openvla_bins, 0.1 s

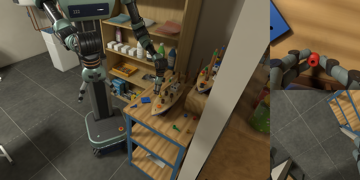R -158 24 669, 0 79 62, 92 -24 30, 126, tips 0 -75 146, 12 74 147, -12 74 147. L 174 14 1189, -2 81 59, 46 -52 72, 12, tips 0 15 145, 12 -14 146, -12 -15 146. Base. Camera 785, 0 -79 -62

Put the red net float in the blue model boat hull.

128 128 128 128 128 128 255 128 128 128 128 128 128 128 128 128 128 120 115 128 126 127 0 128 128 128 128 128 128 128 128 128 128 128 128
